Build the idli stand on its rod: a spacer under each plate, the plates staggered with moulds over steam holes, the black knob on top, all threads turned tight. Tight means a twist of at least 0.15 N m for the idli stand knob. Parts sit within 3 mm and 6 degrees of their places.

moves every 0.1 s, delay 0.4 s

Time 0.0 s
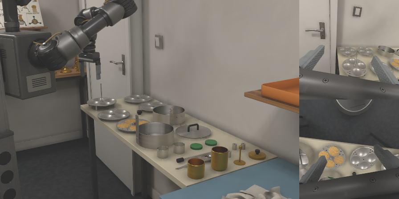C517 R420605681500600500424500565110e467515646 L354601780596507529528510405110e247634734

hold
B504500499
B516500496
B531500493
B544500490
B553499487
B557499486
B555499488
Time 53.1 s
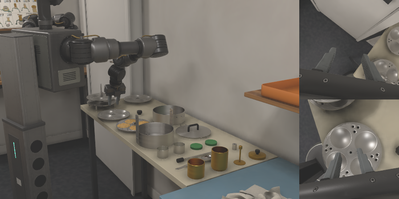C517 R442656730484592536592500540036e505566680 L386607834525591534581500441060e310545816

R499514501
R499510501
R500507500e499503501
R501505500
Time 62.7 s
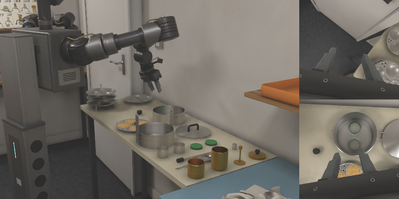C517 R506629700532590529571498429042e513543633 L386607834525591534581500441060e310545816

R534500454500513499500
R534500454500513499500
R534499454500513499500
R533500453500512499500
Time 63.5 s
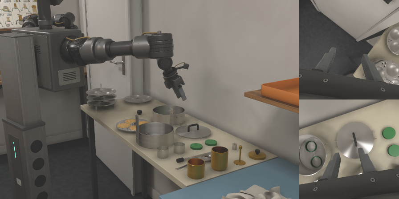C517 R536629660541590516539499408042e504555590 L386607834525591534581500441060e310545816

R534506455500513499500
R535512457500513499500
R536520462500512499500
R536526467500511499500
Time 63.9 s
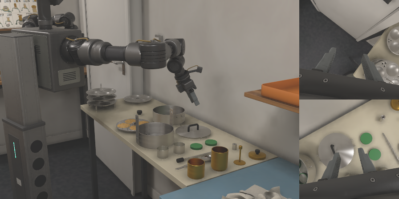C517 R550629639544589509522499402042e497562578 L386607834525591534581500441060e310545816

R535533474500511499500
R531536482501509499500
R525534489500507499500
R519530494500505499500
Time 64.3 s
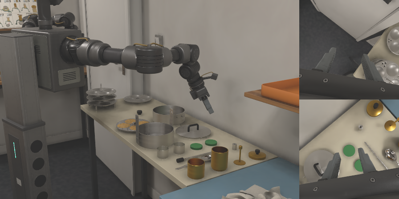C517 R565634620545589501503499400042e495565574 L386607834525591534581500441060e310545816

R512521498500503499500
R507513501
R503506502
hold
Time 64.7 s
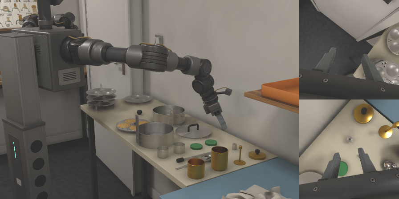C517 R578649611545589495489500401042e500565581 L386607834525591534581500441060e310545816

hold
hold
hold
R503505500
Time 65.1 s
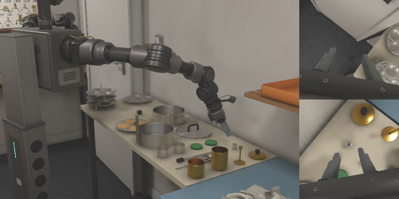C517 R582656610545589493486500401042e503566586 L386607834525591534581500441060e310545816

R506512499
R510520499
R513526499
R513525499
R510521498e507515516
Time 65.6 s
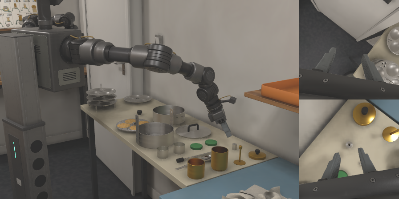C517 R582657610546589494486500401042e503566587 L386607834525591534581500441060e310545816

R507515499e503514510
R505510499e503511508
Re502506504
R501501500
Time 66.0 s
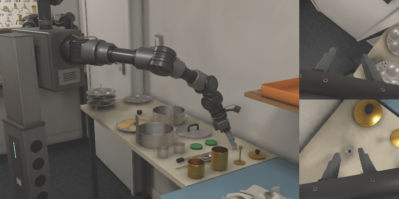C517 R588667609545589494486500401042e507570595 L386607834525591534581500441060e310545816

hold
R499500500500500500460
R499500500500500500460
R500500500500500500460
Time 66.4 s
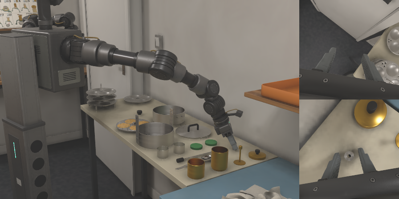C517 R590671609545589494486500401042e508575598 L386607834525591534581500441060e310545816

hold
R500500500500500500472
hold
hold
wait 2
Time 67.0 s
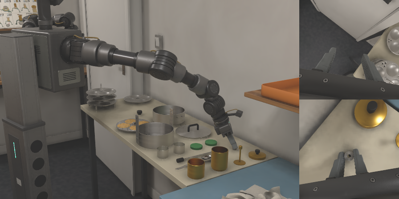C517 R590671609545589494486500401019e508575598 L386607834525591534581500441060e310545816

hold
R499493500
R497484500
R494471501500498500500
R491459503500497500500
R487451507500496500500
R483450512500494501500
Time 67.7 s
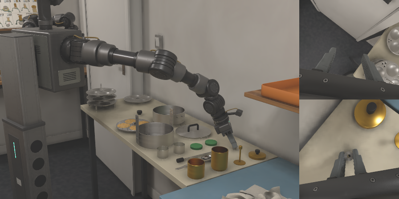C517 R589669609546589494486500401018e508574597 L386607834525591534581500441060e310545816

R478452519500492501500
R473458524500491500500
R468466531500489500500
R465474536500488501500
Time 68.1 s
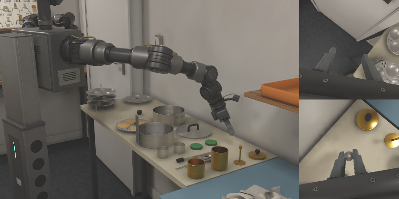C517 R585652611546589496491500400018e504567588 L386607834525591534581500441060e310545816

R463482539500488501500
R462489542500487501500
R461494543500487501500
R461498544500487501500
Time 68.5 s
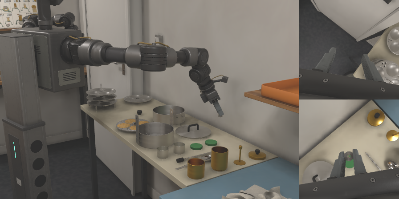C517 R573635623546589503506500400018e498564579 L386607834525591534581500441060e310545816

R461499544500487501500e508493512 Le500501500
R461500544500487501500
R460499544501487500500
R459500543500487501500
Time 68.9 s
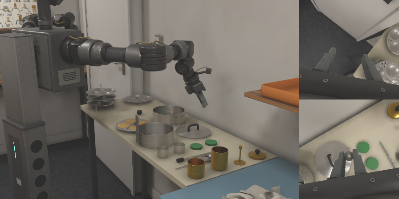C517 R557630641545589511524500403018e498563579 L386607834525591534581500441060e310545816

R460499544500487501500
R460499544500487501500e515490532
R461500543500487501500e514487535
R461499543500487500500
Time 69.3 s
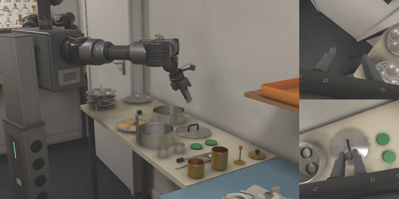C517 R540630659542588519542500409018e502561586 L386607834525591534581500441060e310545816

R460498542500487500500
R460498542500487501500
R461498543500487501500e507481552
R461499543500487500500e504480556
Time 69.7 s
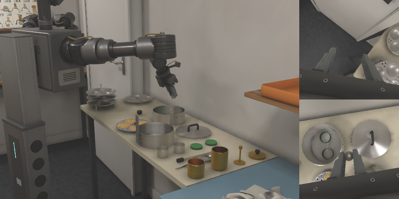C517 R524629678537589527559500419018e509556600 L386607834525591534581500441060e310546816

R461498542501487500500e500486555
R460499542500487501500e498490553
R460498542500487501500
R460498542500488500500
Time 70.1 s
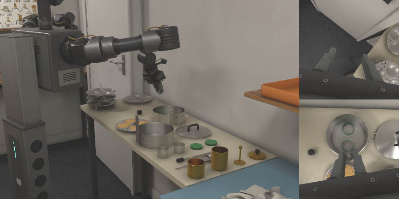C517 R507628697531589533573499432018e514551621 L386607834525591534581500441060e310546816

R460498542501488500500
R461498542501487500500
R461499541500487500500e484497546
R461498541500487500500e481497545
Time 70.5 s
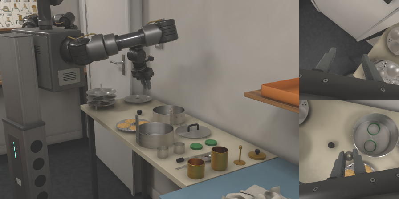C517 R490628716524589539585500448018e513545645 L386607834525591534581500441060e310545816

R461498541500487500500e481500541
R460498541500487500500e479502540
R462498540501488500500e479503536
R463499538501488501500e478503533
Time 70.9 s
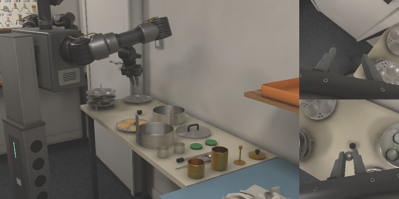C517 R473627734517589542593499464018e508544668 L386607834525591534581500441060e310545816

R469498533501490500500
R475498526500492500500
R484499517500495500500
R490499510501497500500
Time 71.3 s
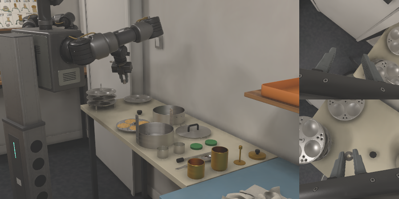C517 R457627752508589545598500483018e498544686 L386607834525591534581500441060e310545816

hold
R499500501500499501500
hold
R500500500500500500500
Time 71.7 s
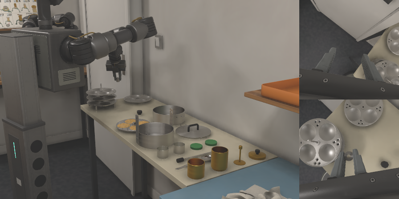C517 R447626763504589545600499493018e491545696 L386607834525591534581500441060e310545816

hold
B500500501
B500500510
B500500527
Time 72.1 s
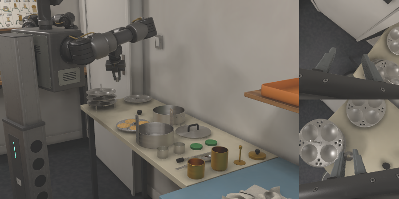C517 R447626763502589546600500494018e491546696 L386607834525591534581500441060e310545816

L498500500 B500500546
R497499501 B500500557
R496499501 L496500501 B500500560
B500500556
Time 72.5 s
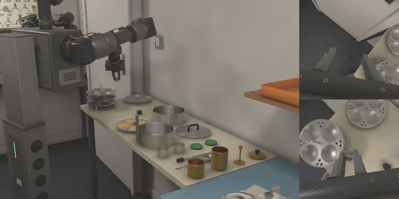C517 R445626765502589546600500496018e490546697 L383607834524591535582500443060e308545816

B500500545
B500500528
R503500499
L503500500
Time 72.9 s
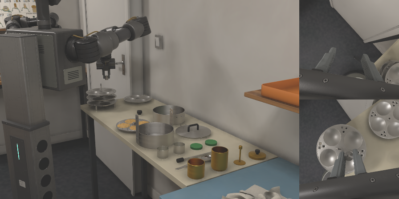C517 R426626778494589545599500513018e484545717 L353608835518591538591500458060e285545805

L503500500
hold
hold
R498502500
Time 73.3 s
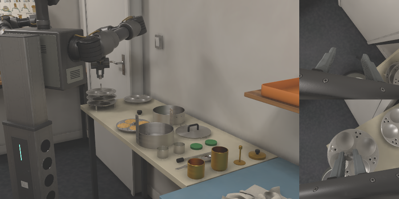C517 R418626782491589545598500520018e478545729 L341607834516591540593500464060e272545797

R497504500
R498509499
R500511499
R501509500
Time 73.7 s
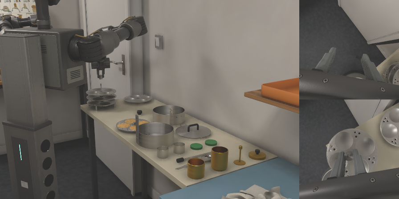C517 R419626782491589545598500520018e479546728 L342607834515591539593500464060e273545798

R500506500
R500504500
hold
hold
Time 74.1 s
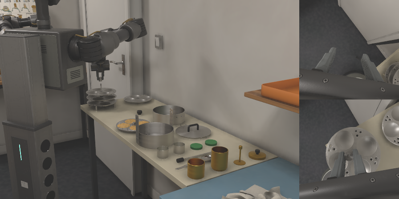C517 R418630781491589545598500520018e478548729 L342607834515591539593500464060e273545798

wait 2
R501501499
R501502499
R500504500
R500504500
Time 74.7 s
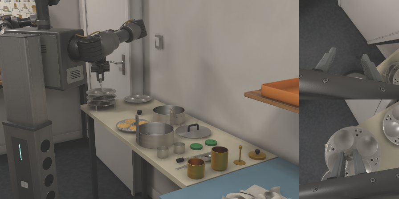C517 R418632782491589545598500520018e478550729 L342607834515591539593500464060e273545798

R500505500
R500505500
R500505499
R500505499
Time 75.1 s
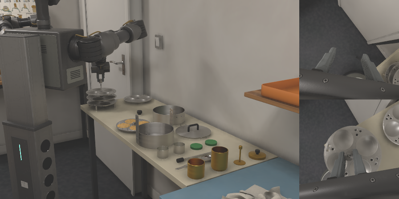C517 R418633781491589545598500520018e479550729 L342607834515591539593500464060e273545798

R500505500
R500504500
R500504500
R500505500
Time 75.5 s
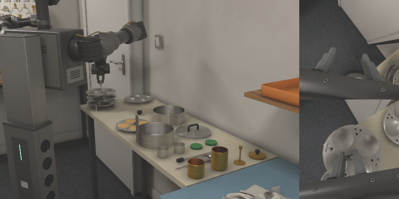C517 R418635781491589545598500520018e479552730 L342607834515591539593500464060e273545798

R500505500
R500504499
hold
hold
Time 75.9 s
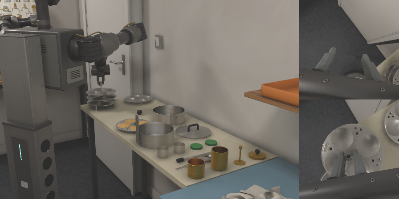C517 R418637781491589545598500520018e479554730 L342607834515591539593500464060e273545798

R500503499499499500500
R501501499
R501499499
R501498499
hold
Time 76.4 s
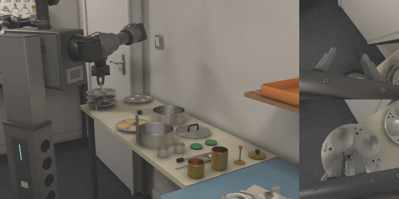C517 R418637782491588546598500520018e479554730 L342607834515591539593500464060e273545798

R500501500
R500503500
R500504500
R500503499
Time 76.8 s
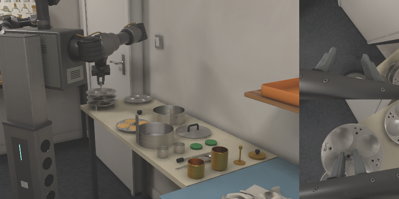C517 R419637781491589545598500521018e479554730 L342607834515591539593500464060e273545798

hold
hold
R500501500
R500504500
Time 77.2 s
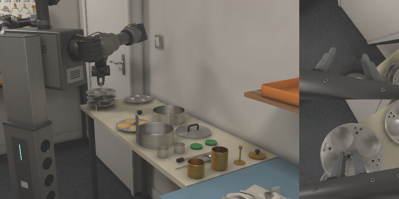C517 R419638781491589545598500521018e479555730 L342607834515591539593500464060e273545798

R500507500
R500512500
R500515500
R500512500
R500507500500500500524
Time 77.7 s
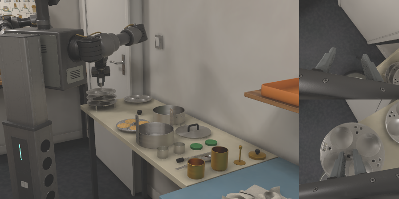C517 R419639781491589545598500521018e479556730 L342607834515591539593500464060e273545798

R501504500
hold
hold
hold
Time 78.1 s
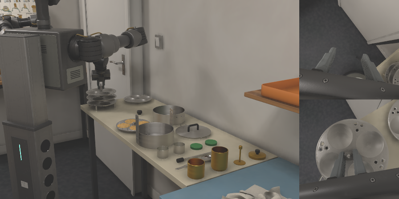C517 R418644781491589545598500521018e479560730 L342607834515591539593500464060e273545798

hold
hold
hold
R500494497500501500494
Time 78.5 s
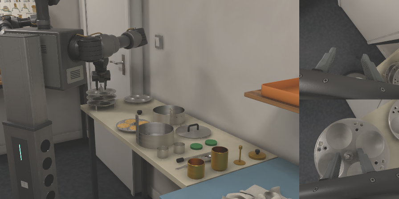C517 R419646781491589545598500521042e479561730 L342607834515591539593500464060e273545798

R501488494500502500500
R503478489500503500500
R506472487500504500500e503472495
R512473493500507500500
R519480502500510500500
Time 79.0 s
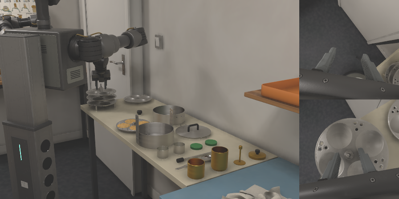C517 R419644781491589545598500520042e479560730 L342607834515591539593500464060e273545798

R528490514500513500500
R536497523500516500500
R538500527500518500500
R539500528500518500500
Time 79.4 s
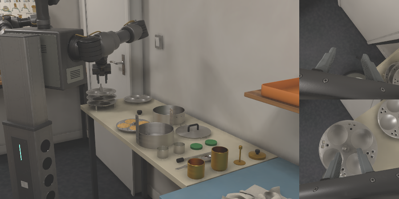C517 R423633777495589546599500511036e480551728 L342607834515591539593500464060e273545798

R539500527500518500500
R538500526500518500500
R538500527500518500500
R538500527500518499500
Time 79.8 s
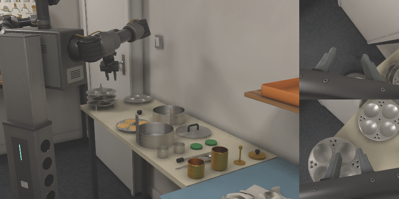C517 R438632787506589546599500487036e483549726 L343607834515591539593500464060e273545798

R539499527500518499500
R537501525500517500500
R532508522501516500500
R525518517501514499500
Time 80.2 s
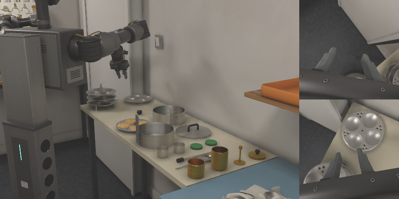C517 R455632798518589542592500461036e482551727 L342607834515591540593500464060e273545798

R516530511500512499500
R509539507500510500500
R504538504501508500500
R503532503501506500500
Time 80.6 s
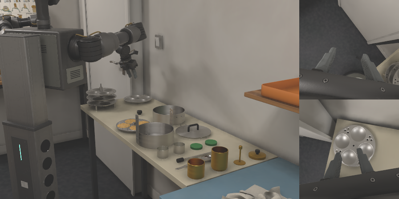C517 R470634808527589536579500439036e477554731 L342607834515591540593500464060e273545798

R502522501500504499500
R501513500500503499500
R500505500
hold
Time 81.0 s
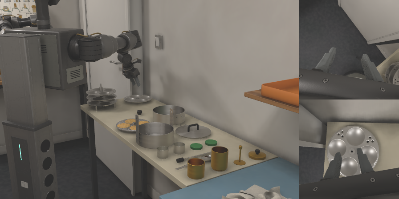C517 R474649811532589532570500428036e471565735 L342607834515591539593500464060e273545798

R500500500
hold
R500501500
R500504501
